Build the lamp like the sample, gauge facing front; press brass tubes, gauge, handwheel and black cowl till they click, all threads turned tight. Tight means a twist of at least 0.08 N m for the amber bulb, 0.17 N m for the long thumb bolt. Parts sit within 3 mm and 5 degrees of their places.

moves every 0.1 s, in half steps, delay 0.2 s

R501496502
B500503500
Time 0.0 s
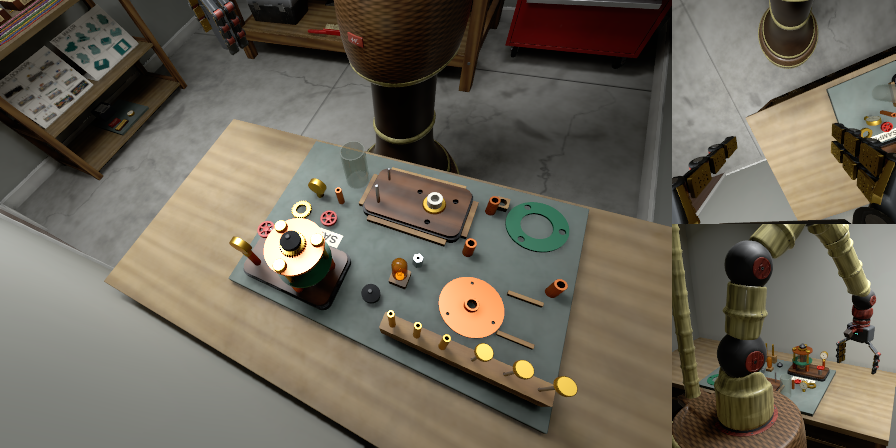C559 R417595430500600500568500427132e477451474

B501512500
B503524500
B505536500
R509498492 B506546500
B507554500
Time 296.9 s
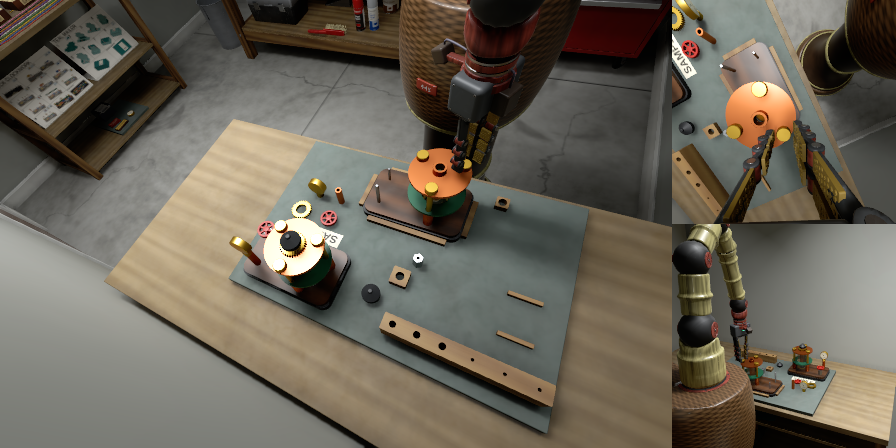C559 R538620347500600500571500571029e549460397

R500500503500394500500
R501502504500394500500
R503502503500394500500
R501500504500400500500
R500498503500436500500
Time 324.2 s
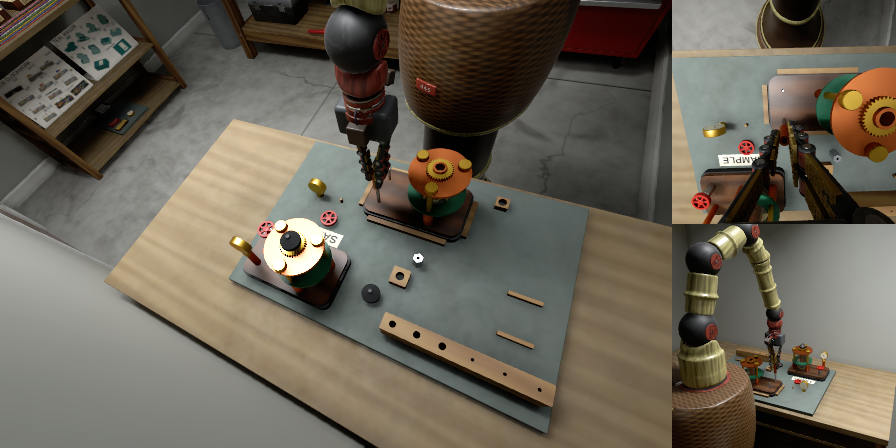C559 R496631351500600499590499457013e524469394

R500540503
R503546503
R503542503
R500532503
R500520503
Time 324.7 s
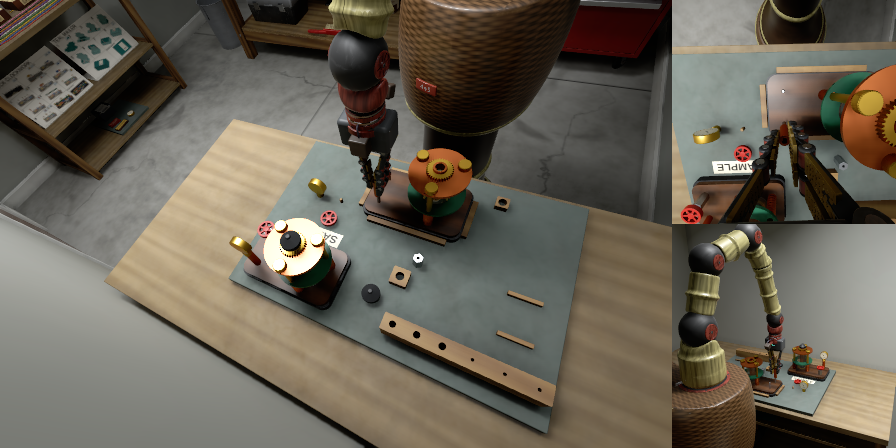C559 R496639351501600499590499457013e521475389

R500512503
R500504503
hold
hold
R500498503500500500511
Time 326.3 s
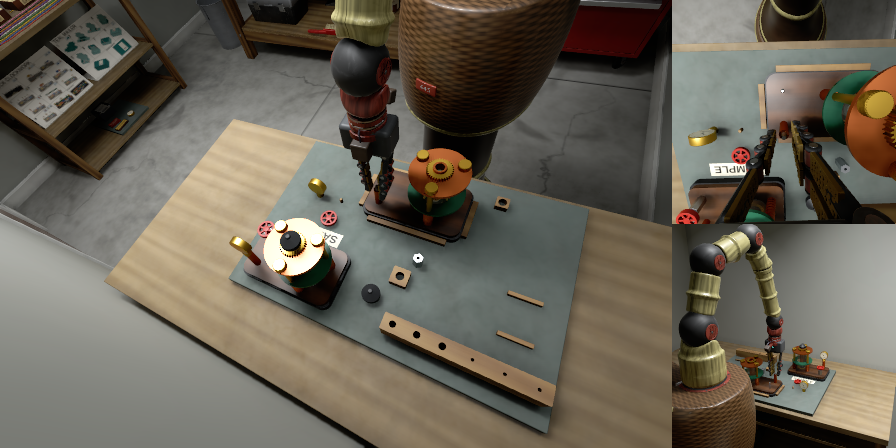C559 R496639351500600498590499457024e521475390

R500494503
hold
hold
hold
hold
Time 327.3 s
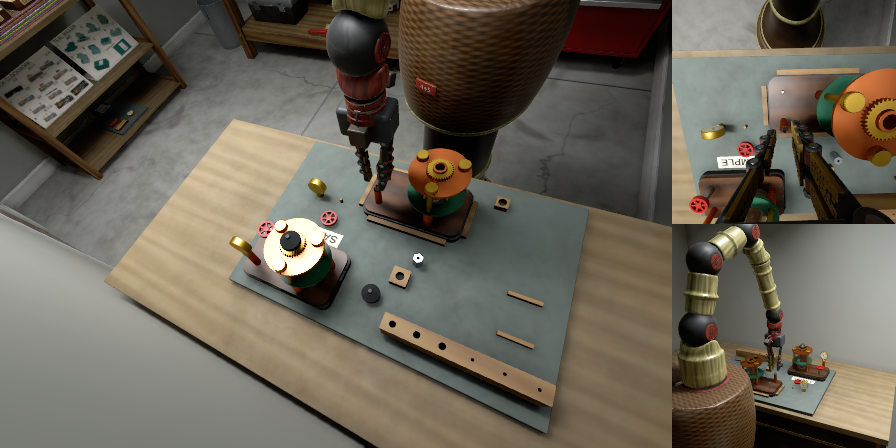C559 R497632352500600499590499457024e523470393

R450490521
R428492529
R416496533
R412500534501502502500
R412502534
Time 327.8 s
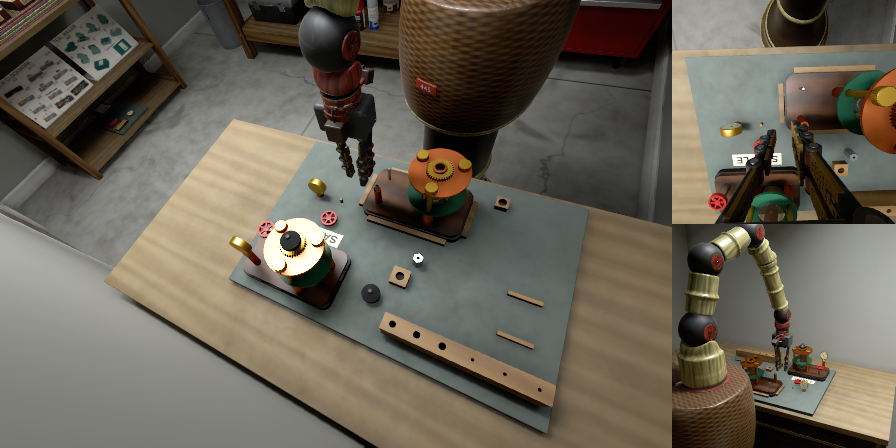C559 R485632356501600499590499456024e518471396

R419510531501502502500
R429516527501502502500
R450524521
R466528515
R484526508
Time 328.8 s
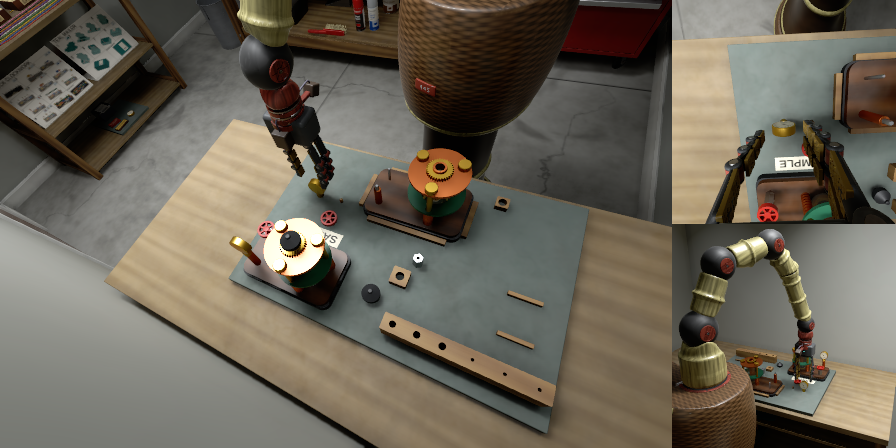C559 R460641364500600500589500455060e501481399

hold
hold
R500498500
hold
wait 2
R498512501
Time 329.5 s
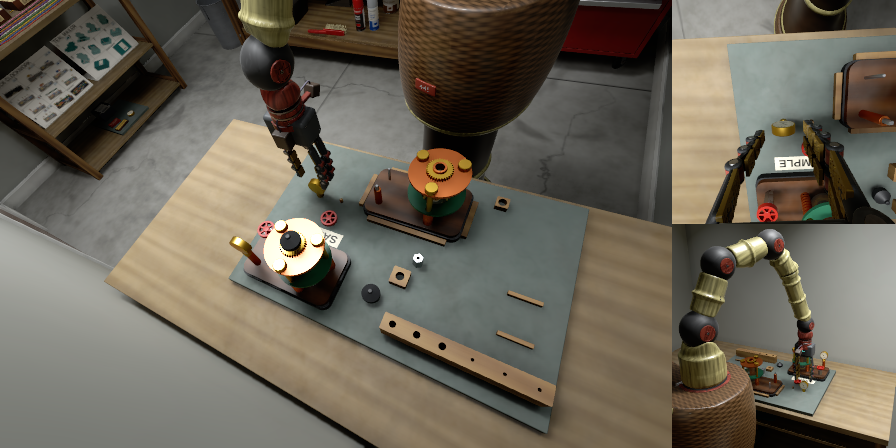C559 R460641364500600500589500455060e501481399

R498526501500498500500
R500536503
R500536503
R501528504
R500518503
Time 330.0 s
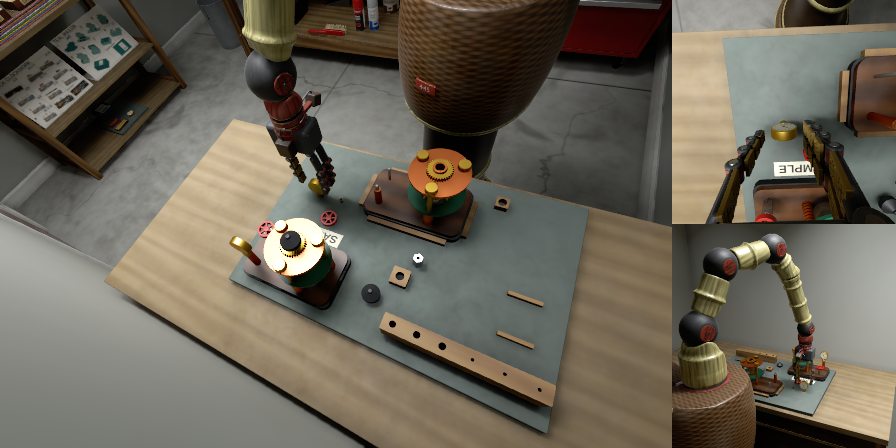C559 R460647364500600500590500456060e499485397

hold
R501500502
hold
hold
R500496503500500500474
hold
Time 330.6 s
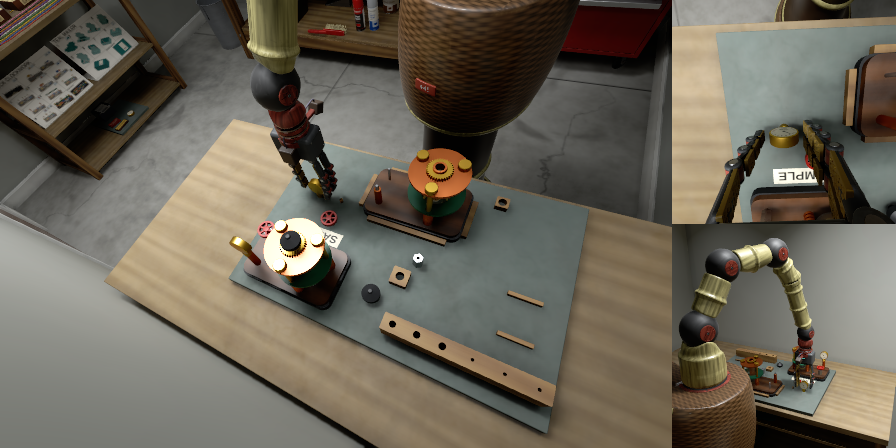C559 R460651364500600500590500456060e497489395

hold
hold
hold
hold
hold
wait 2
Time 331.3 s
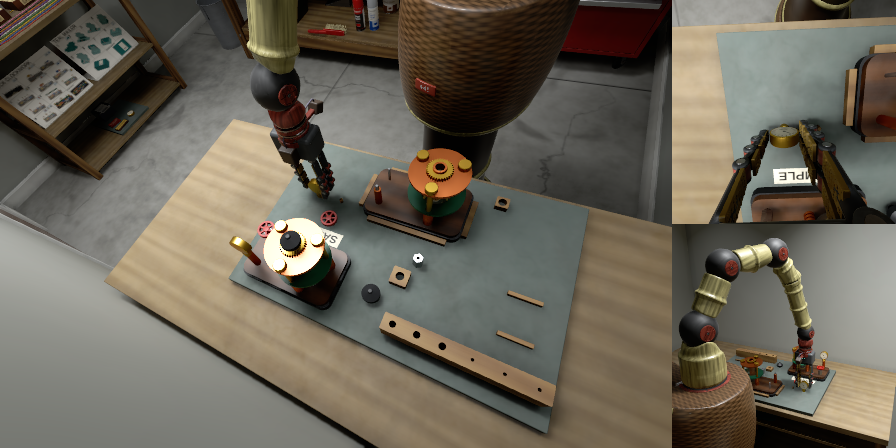C559 R460651364500600500590500456043e497489395

hold
R501494502
R503472503
R507446499500500500490
R525428492
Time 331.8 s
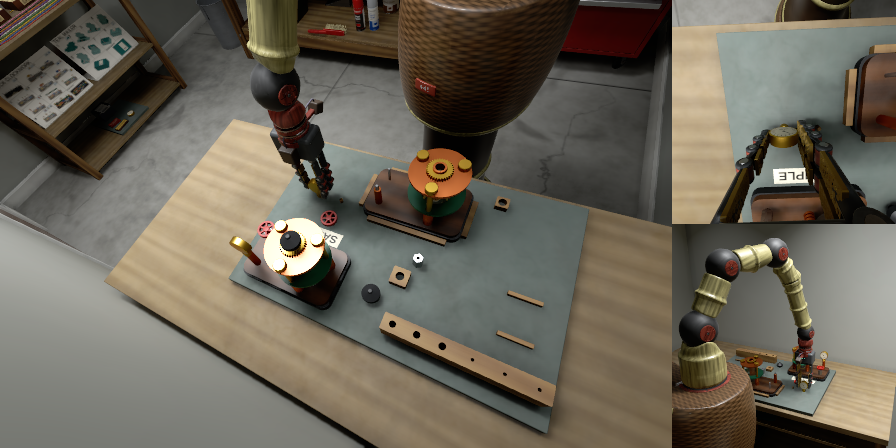C559 R460651364500600500590500456042e497489395

R545426486
R564432480
R576444476
R584454472
R584462472
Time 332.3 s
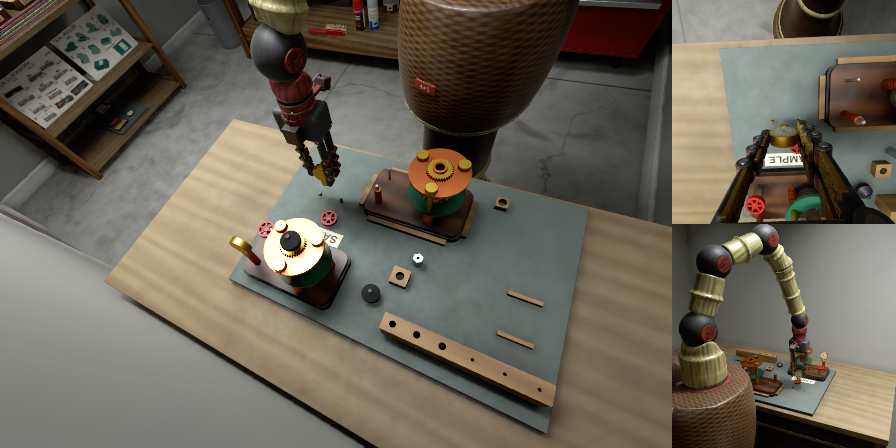C559 R469635361500600500590500456042e508475398

R578466475
R570472478
R560478481
R547486487
R526500491
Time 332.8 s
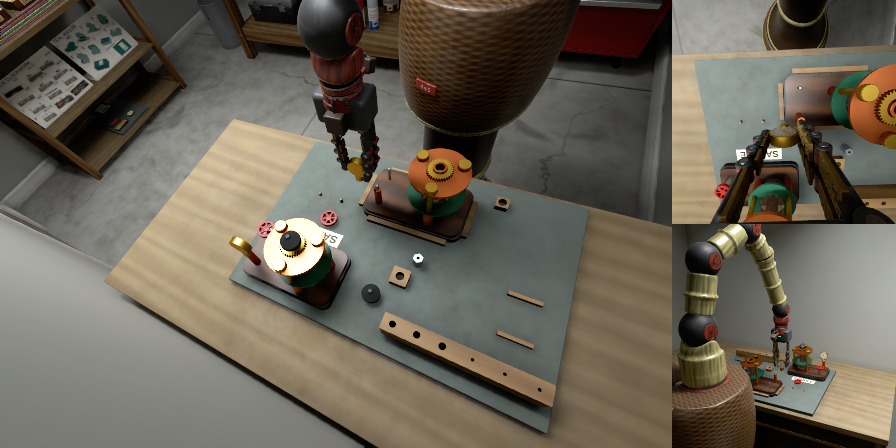C559 R490625353499600500590501456042e523466398

R510512500
R503510503
R500500503
hold
hold
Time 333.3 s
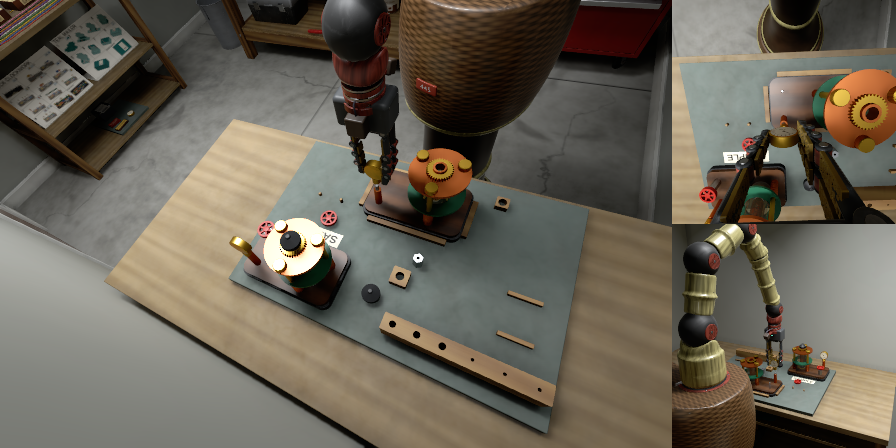C559 R496626351500600500590500456042e526466396

hold
R498504501
R498510501501500502500
R500512503
R500510503
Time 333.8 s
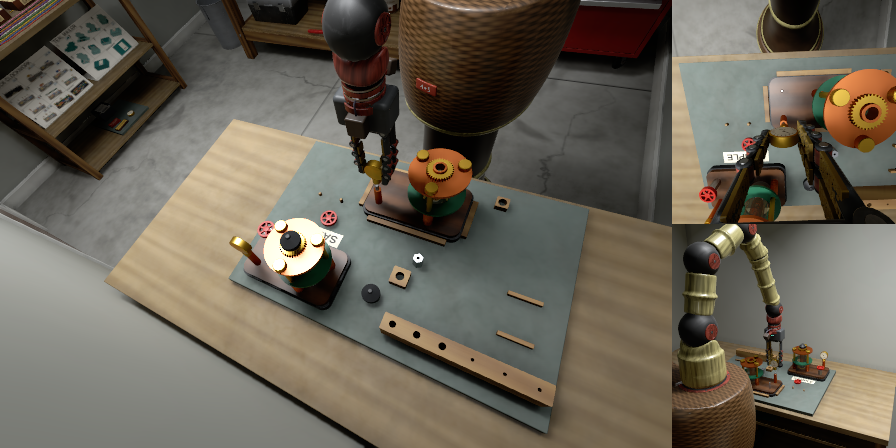C559 R497626351500600500590500456042e526467396

R500506503
R500502503
R500500503
R500502503
R500504503
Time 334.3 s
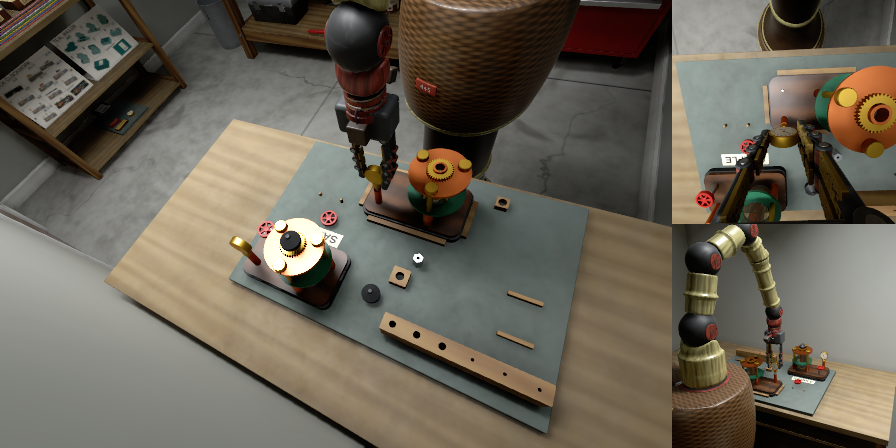C559 R496629351500600501590501456042e525469394

R501504504
hold
hold
R500496503
hold
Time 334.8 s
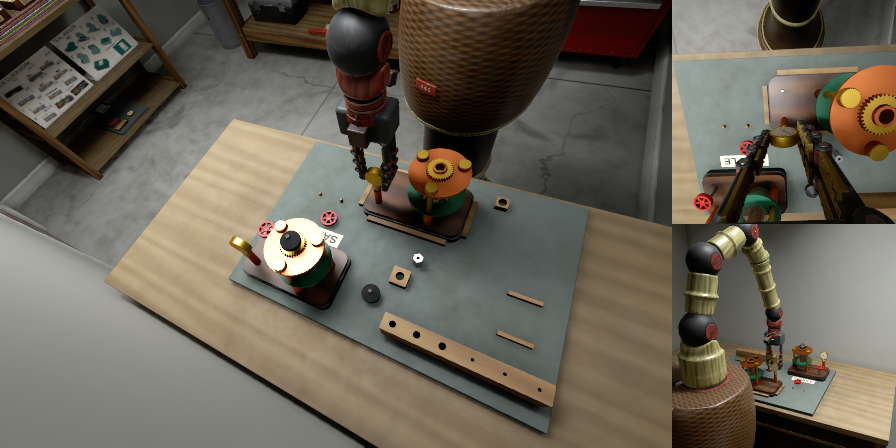C559 R496631351500600501590501456042e524470393

hold
R500502503
R500508503
R500510503
R500510503
R501514504
R500520503
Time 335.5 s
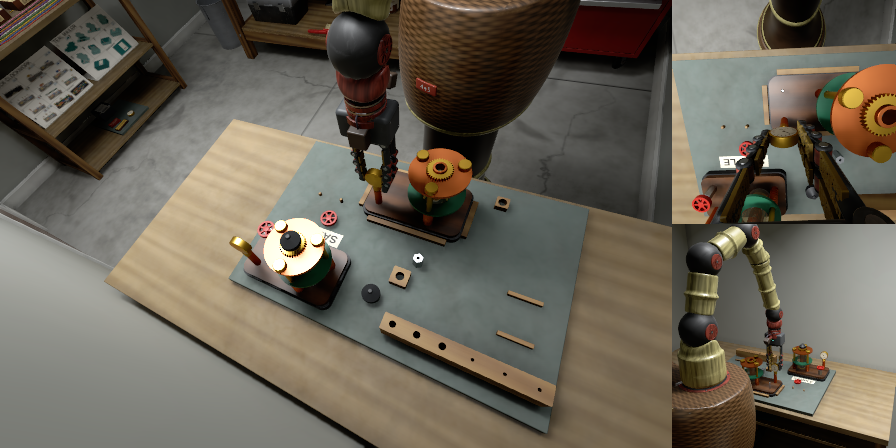C559 R496632351500600501590501456042e524471392

hold
hold
R500512503
R500506503
R500498503
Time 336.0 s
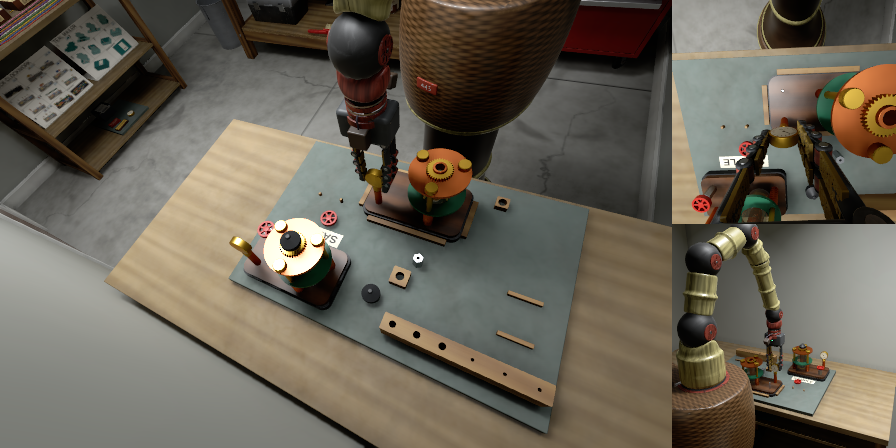C559 R496632351499600501590501456042e523471392

R500494503
hold
R500492503
hold
hold
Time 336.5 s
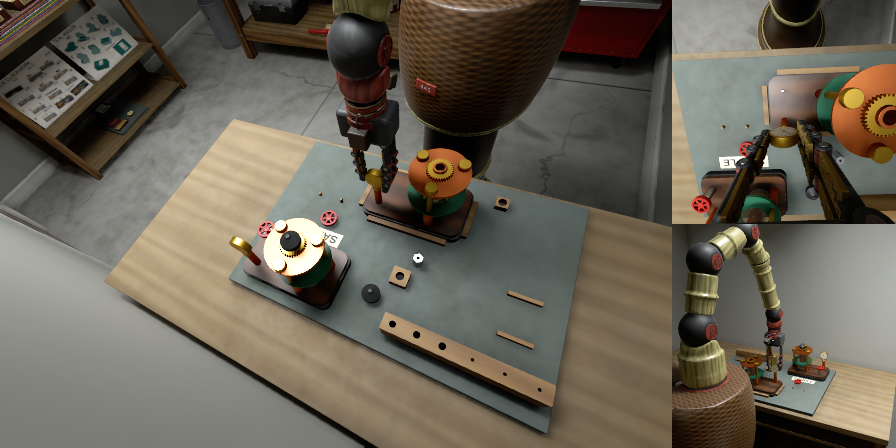C559 R496632351500600501590501456042e524471392

R501496504
hold
hold
hold
R500496503500500500500
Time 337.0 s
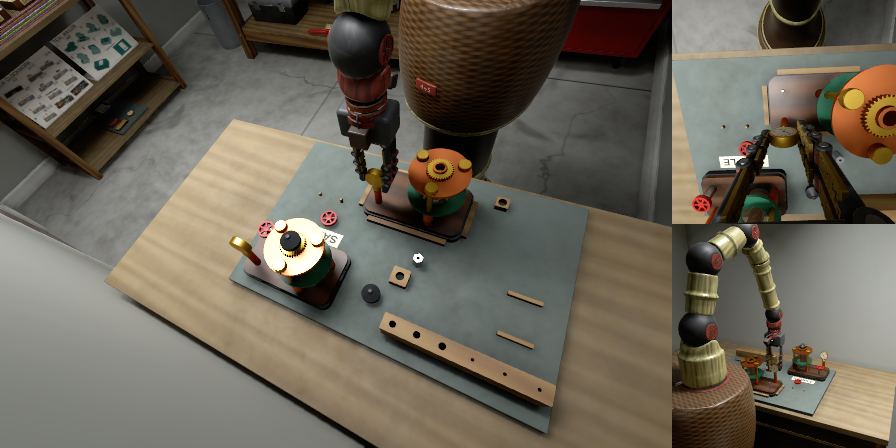C559 R496632351499600501590501456042e524470392

hold
hold
hold
R500496503500500500512
hold
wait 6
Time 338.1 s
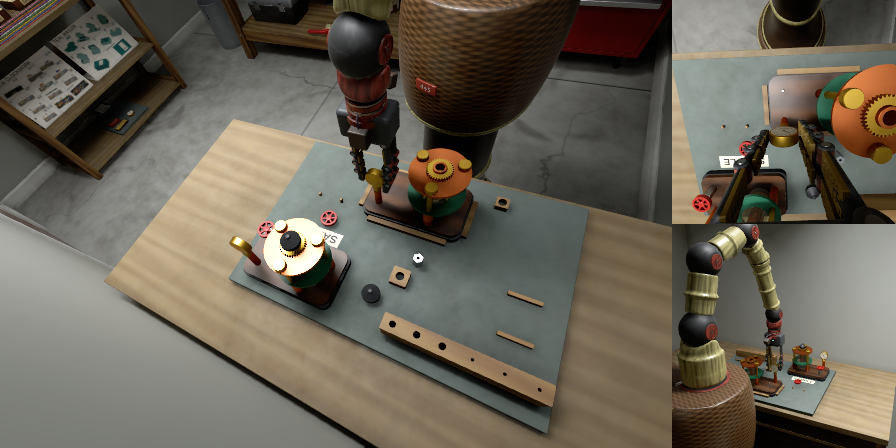C559 R496632351499600501590501456049e524470392

R501490504
R500464503
R502436496
R514422473
R528430449
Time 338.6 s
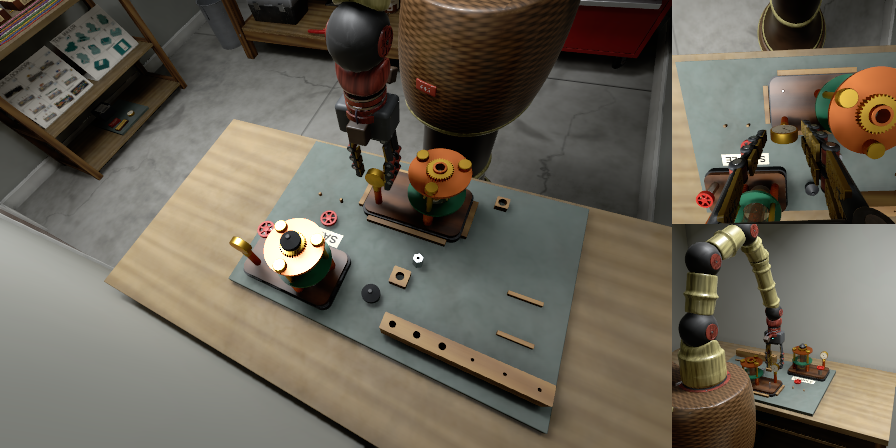C559 R496627351499600501590501456054e525469394

R540458423
R544488406
R547514404
R544530409
R538554424
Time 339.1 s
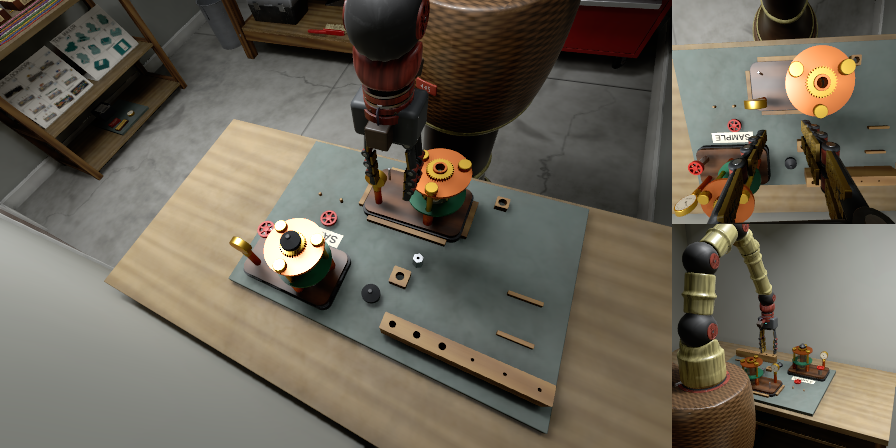C559 R505617332499600501590502456054e533464392

R530574442496500498500
R522586464
R513586479
R506576492
R502562499
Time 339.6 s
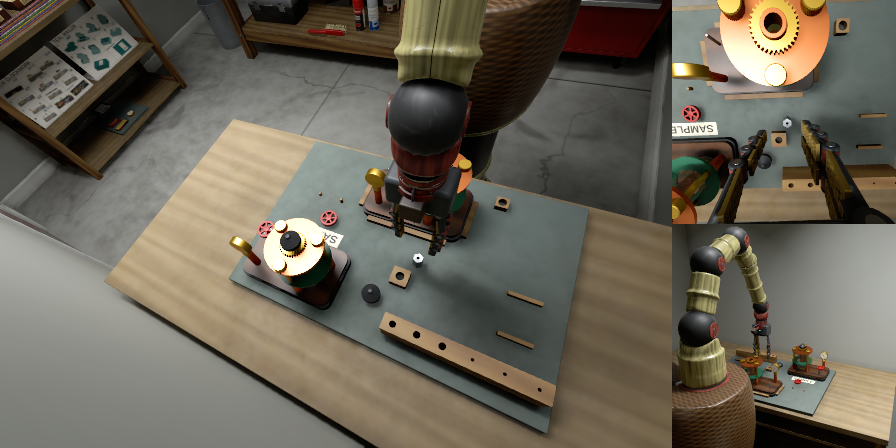C559 R514635315500600501590501456054e534479375

R500544503
R499528506
R500510503
R500500503
hold
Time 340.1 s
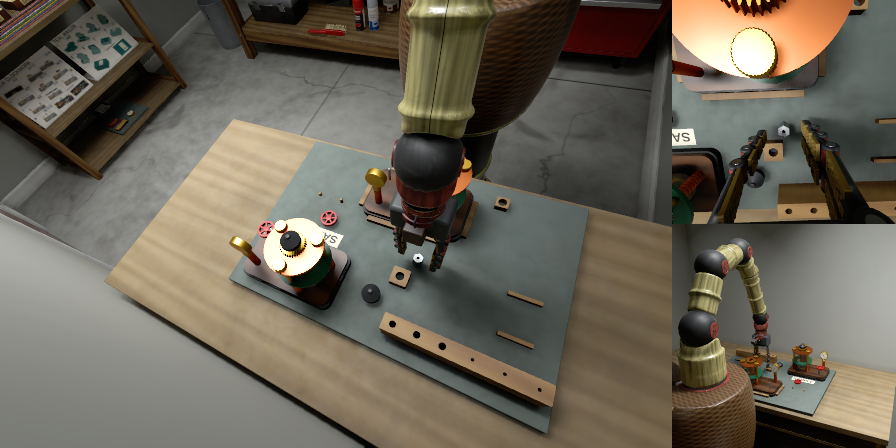C559 R514648314500600500590500456054e533490368

hold
R500496503500500500481
hold
hold
hold
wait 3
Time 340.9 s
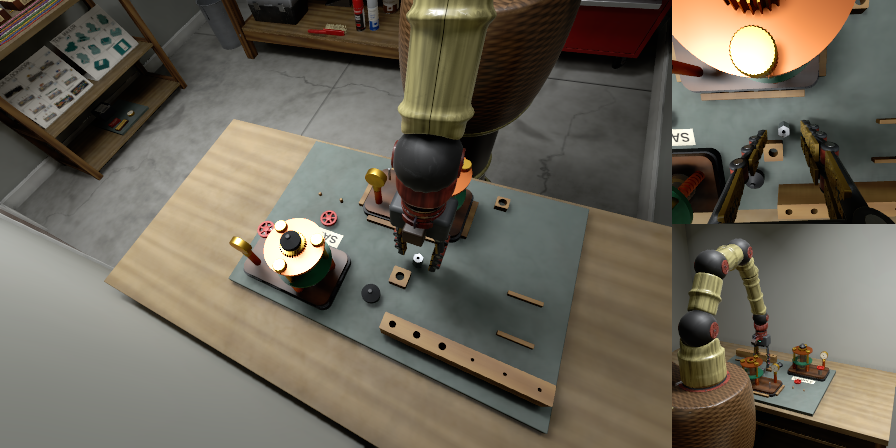C559 R514648314500600500590500456049e533490367

hold
R500500503
R500516503500502500500
R500532503500504500500
R500536503
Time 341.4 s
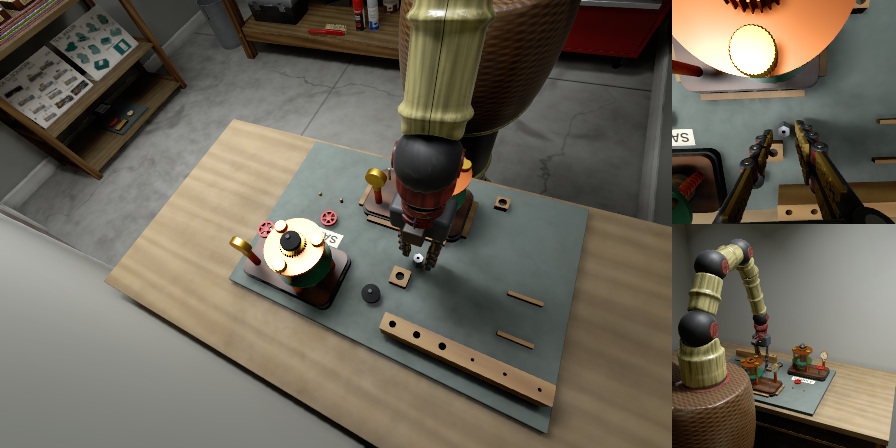C559 R514649314500600500590500456035e533490367

R500526503
hold
hold
hold
hold
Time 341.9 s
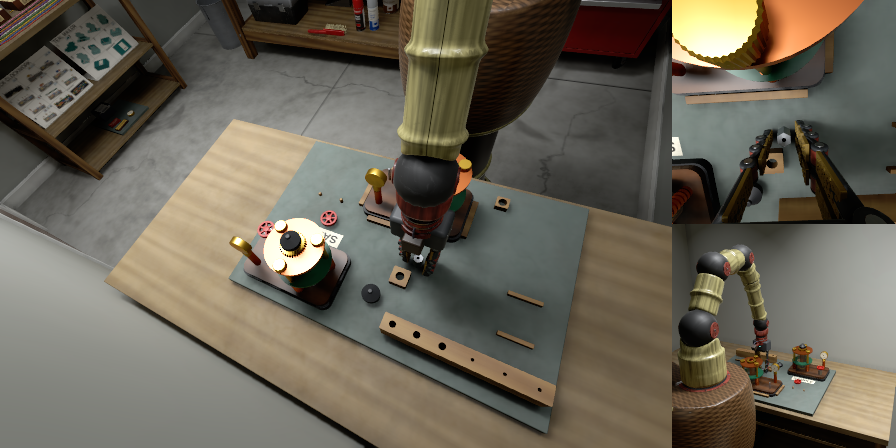C559 R514656314500600501589500454035e532496364

R500498503499500498480
hold
hold
hold
hold
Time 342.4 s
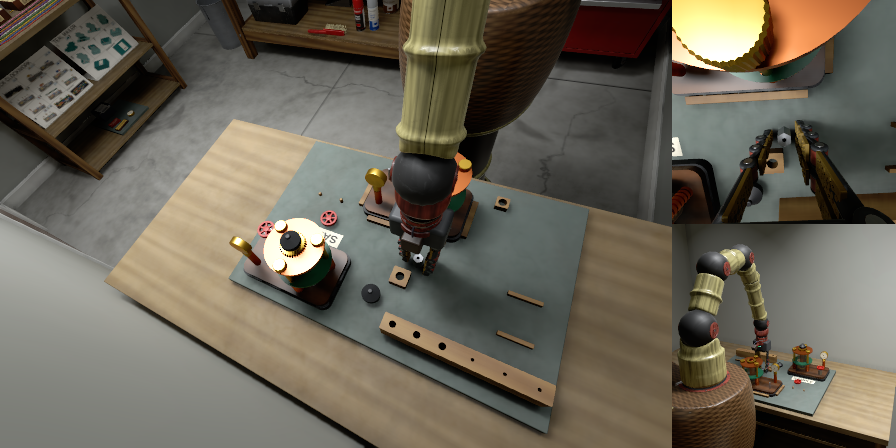C559 R514656314500600500589500454034e531496365

hold
hold
hold
R500490503498500501494
R500464503
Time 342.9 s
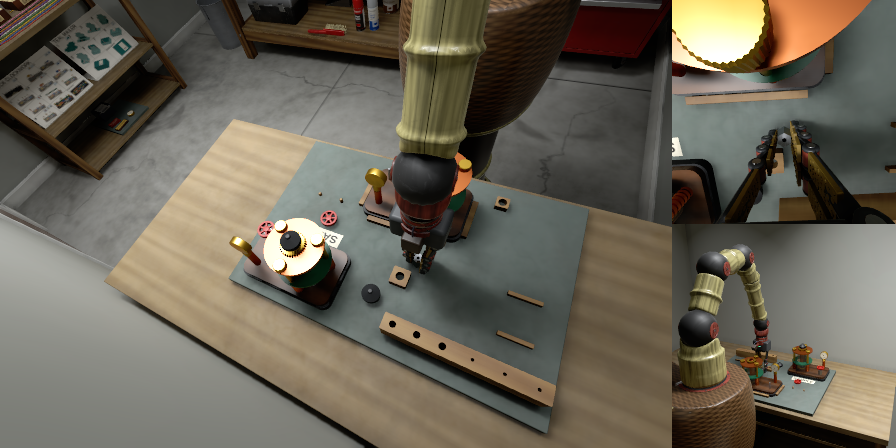C559 R514656314500600500589500454020e531496365

R500434503
R499406508
R498394517
R495390525
R492394538
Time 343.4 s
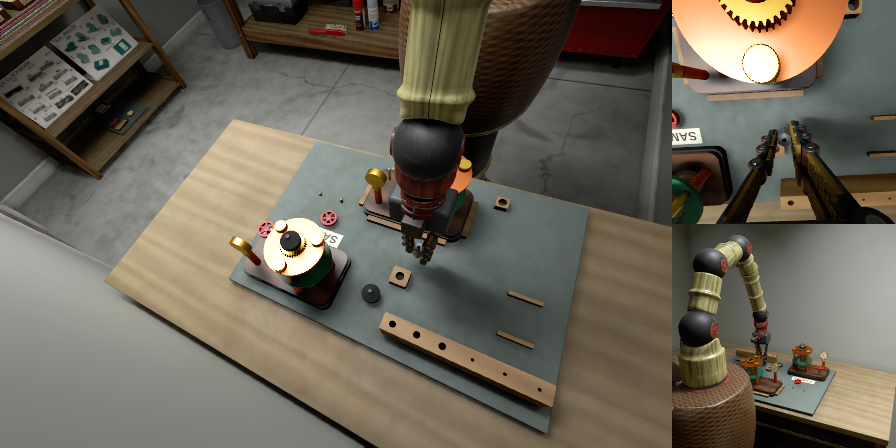C559 R514641315500600499589500454019e533487370

R489404556
R485416572503498500500
R482438591
R479456600
R480478608
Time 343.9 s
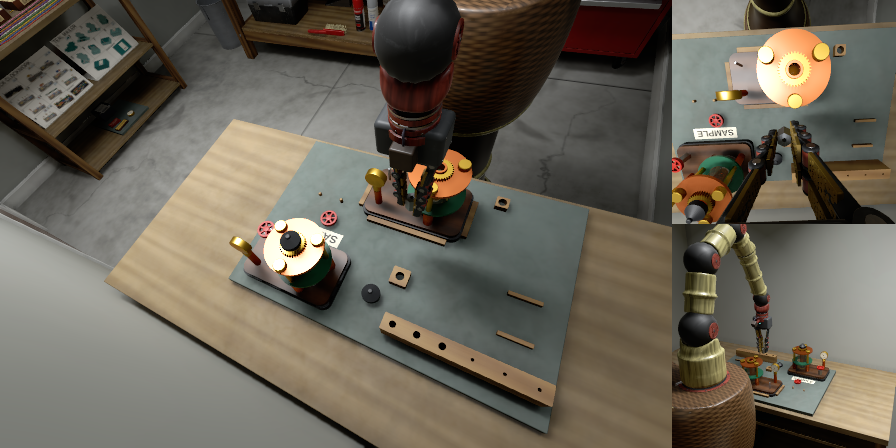C559 R511617328499600499589500455019e536466387

R478494609
R479518606
R480538598502498499500
R484558578
R489570556
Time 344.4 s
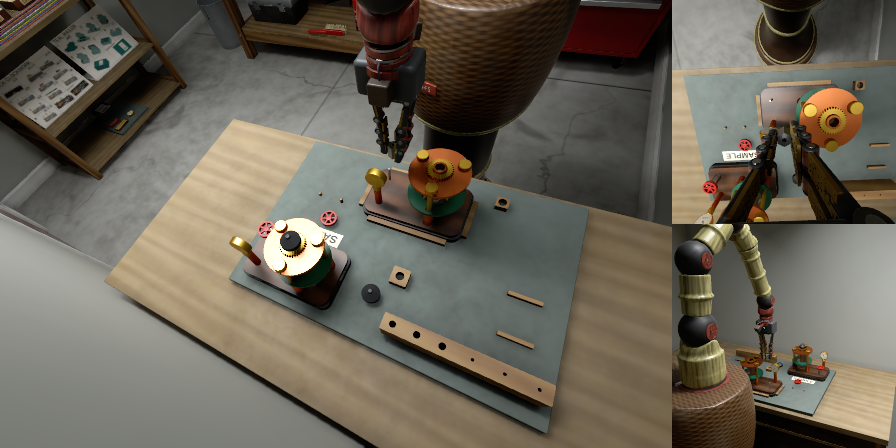C559 R506616356500600499590500455019e535458404

R496568532
R499556514
R501540507
R501526507
R499510506
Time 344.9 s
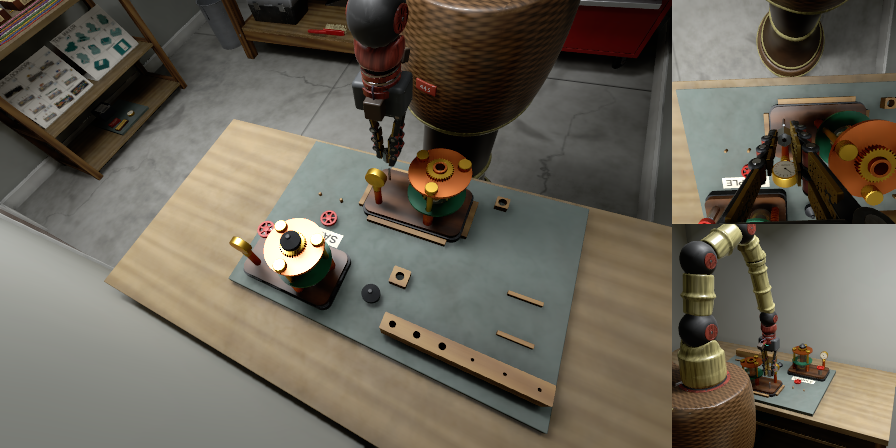C559 R503633366500600500590500456019e527466400

hold
hold
hold
R501506502498502501500
R500512503498504501500
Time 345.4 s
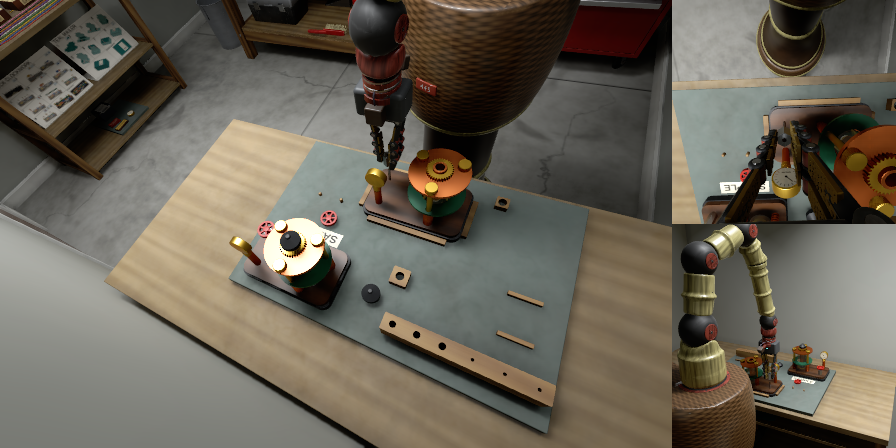C559 R503635366500600500590500456019e525469398

R501514504
R501510504
R500506503
R500502503
R500502503
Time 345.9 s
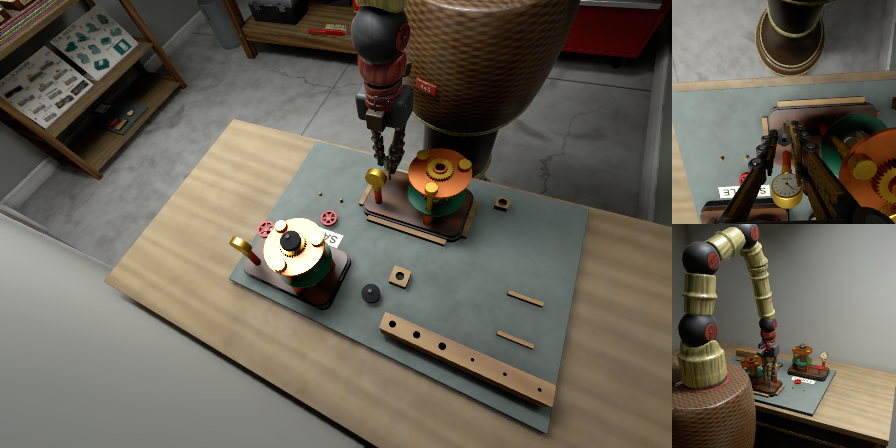C559 R503639366500600499589500454019e524471396

R500504503
R500504503
R501502502
R500500503
R500498503
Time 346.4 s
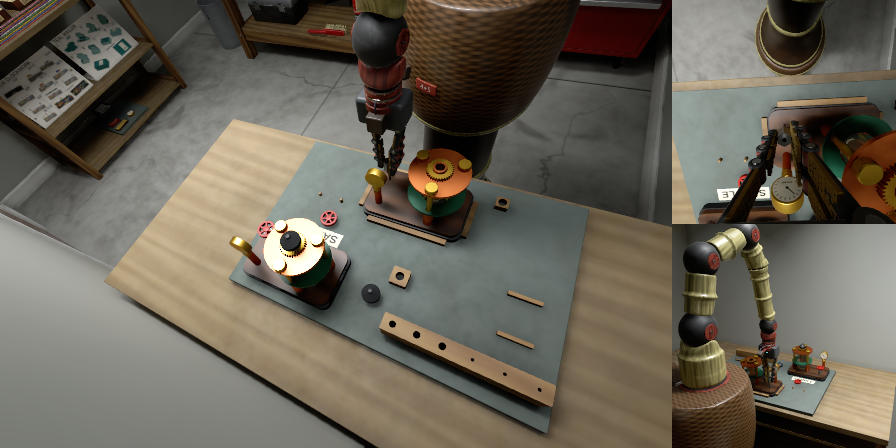C559 R503641366500600499589500454019e523473395

hold
hold
R501510504
R500526503
R500534503
R500530503
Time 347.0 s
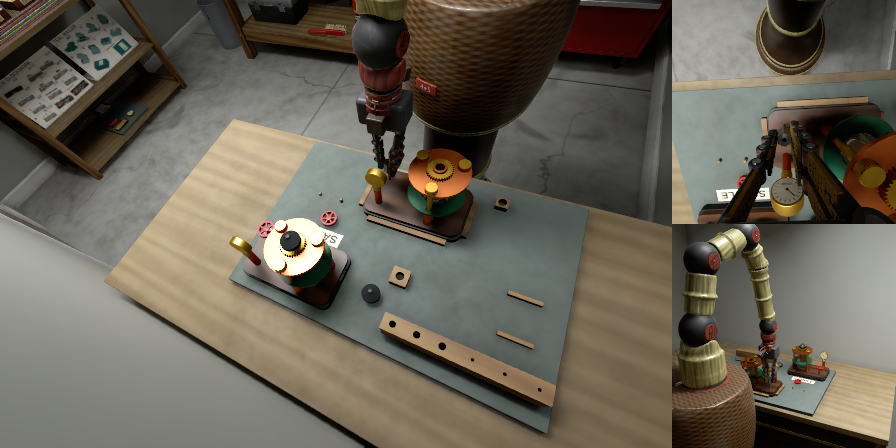C559 R503642366500600499589500455019e523474394

R501522502
R501514502
hold
hold
R501498504500500500511
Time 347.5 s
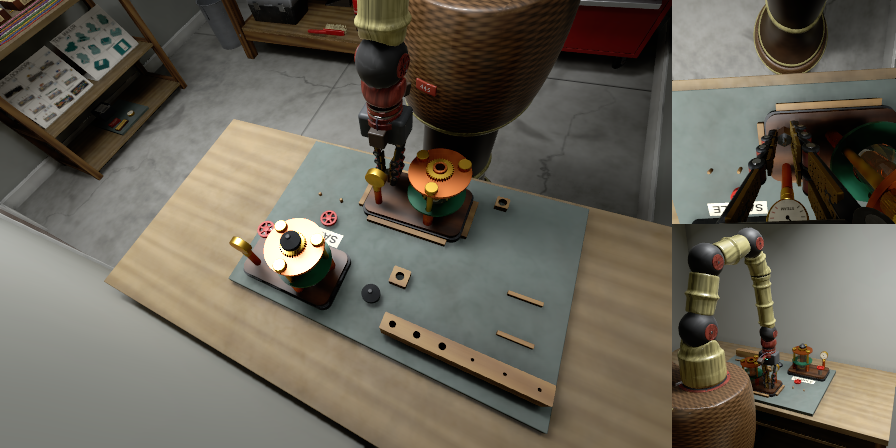C559 R503650366500600499589500454019e520480390

hold
hold
hold
hold
hold
